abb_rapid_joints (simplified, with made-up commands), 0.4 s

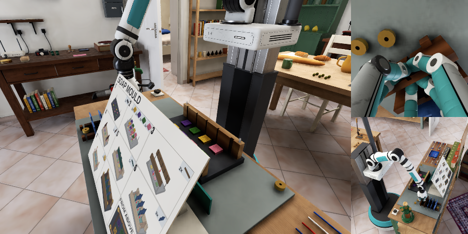R joints 1 56 94 0 29 -1, 610 -5 67, 0 0 -100, 100 0 0, 9, tips 0 -8 143, 10 -8 144, 6 14 145, -6 14 146, -10 -8 144. Torso joints 781. Base. Camera 782 674 441, -43 -74 -52, -86 50 0
MoveAbsJ [0.6,56.2,94.2,0.1,29.5,-0.6], v10, fine, tool0;
g_MoveTo 9.5;
Set_thumb [0.0,-8.2,142.7];
Set_index [10.3,-8.0,144.1];
Set_middle [6.0,13.7,145.5];
Set_ring [-6.4,13.7,145.5];
Set_little [-10.3,-8.0,144.2];
Set_torso [781.5];
Set_base [0.0,0.0,0.0];

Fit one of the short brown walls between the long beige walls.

MoveAbsJ [0.5,52.6,96.0,0.1,31.3,-0.4], v80, fine, tool0;
g_MoveTo 14.7;
Set_thumb [0.0,8.7,130.7];
Set_index [-15.7,5.9,122.1];
Set_middle [-11.0,-15.3,119.5];
Set_ring [9.7,-15.3,120.5];
Set_little [15.6,6.9,121.3];
Set_base [0.2,-0.1,0.0];
